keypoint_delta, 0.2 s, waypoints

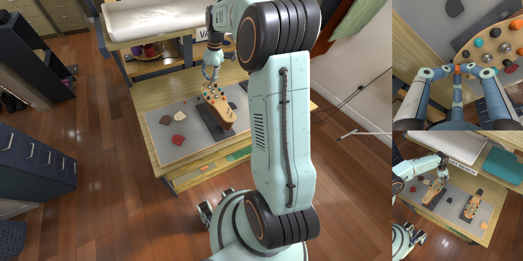R 77 459 606, 1 100 0, -68 1 -73, 11, tips 0 -14 146, 12 7 146, -11 6 146. Base. Camera 661, 0 84 54, 100 0 0

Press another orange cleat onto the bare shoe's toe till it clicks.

R500500500493500492508500508t500508496i490494495m511494493 B500500500
